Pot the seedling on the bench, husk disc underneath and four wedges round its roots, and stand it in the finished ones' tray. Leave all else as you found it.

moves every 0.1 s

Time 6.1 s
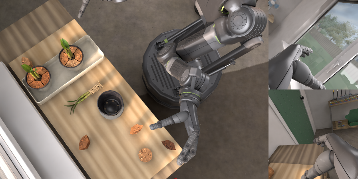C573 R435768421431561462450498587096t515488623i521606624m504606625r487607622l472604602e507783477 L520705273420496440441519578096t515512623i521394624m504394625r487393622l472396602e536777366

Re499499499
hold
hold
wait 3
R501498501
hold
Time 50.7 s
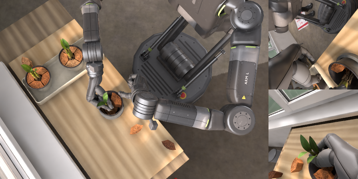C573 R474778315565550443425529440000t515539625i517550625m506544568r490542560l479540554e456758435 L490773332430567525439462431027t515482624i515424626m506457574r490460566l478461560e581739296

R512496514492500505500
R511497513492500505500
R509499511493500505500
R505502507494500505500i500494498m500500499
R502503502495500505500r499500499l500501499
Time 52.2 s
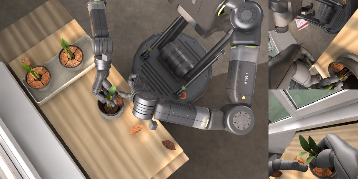C573 R477779319560549436423513438000t515538625i517551626m506545565r490542558l478542552e458766443 L490773332430567525438462431027t515482624i515424626m506457574r490460566l478461560e581739296

Rt500498500i499504500
Rt500494500i498511501m500499504r500499502l500500501
Rt500489499i498517500m500500506r500499504l501497503
Rt500485499i498523500m500499507l501498503
Rt500484499i499522499m500500505
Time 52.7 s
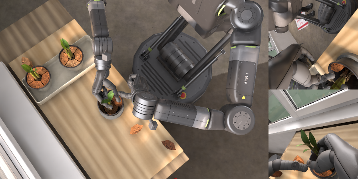C573 R477779319560549436423513437017t515525624i515569626m506544572r490541561l478540555e458766443 L490773332430567525438462431027t515482624i515424626m506457574r490460566l478461560e581739296

Rt500489500i500512499r500500502l500500502
Rm500500502r500500502
Rr500500502l500500502
Rr500500502
Rr500500502l500500502
hold
Rr500499501l501500501
Rr500499501l501500501
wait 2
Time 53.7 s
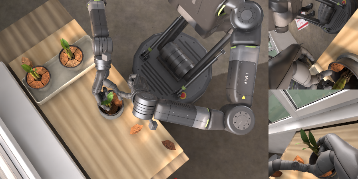C573 R477779319560549436423513438029t515516625i515577625m506543574r490540566l479539560e458766443 L490773332430567525438462431027t515482624i515424626m506457574r490460566l478461560e581739296

hold
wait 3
R496499506
R488498514
R480496522e486490523
R475494528
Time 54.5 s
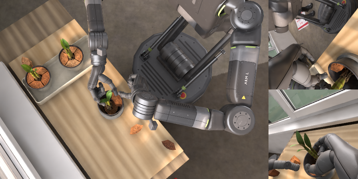C573 R472778325559549436423513438029t515516625i515577625m506543574r490540566l479539560e456764448 L490773332430567525438462431027t515482624i515424626m506457574r490460566l478461560e581739296

R476493527
R482492520
R490494512
hold
hold
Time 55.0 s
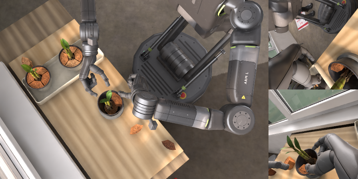C573 R465776333560549436423513438029t515516625i515577625m506543574r490540566l479539560e451760457 L490773332430567525438462431027t515482624i515424626m506457574r490460566l478461560e581739296

hold
hold
R499484508500502502500t500498500i500502500 L513492499501494499500t500503501i500497500
R498469516500505505500 L527484496503488498500i500496500
R496457523500508507500 L536479494504484498500t500503500i500497500
R493452527501510508500e491485515 L539478494504482497500
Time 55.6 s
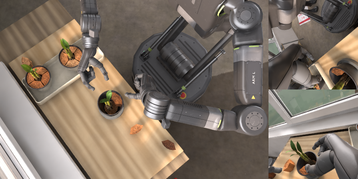C573 R464766338552552433418508443031t515515625i515579625m506543574r490540566l479539560e450758461 L498768330429568517448466421031t515485625i515421626m506457574r490460566l478461560e592736295

R485451529501511509500e488478516 L538479494504482497500
R477456530501510509500 L535481494505482497500
R468464530502509507500 L532483494506482496500
R461472529502509506500 L530484494506482496500
R455482527502508506500 L527486495507483496500
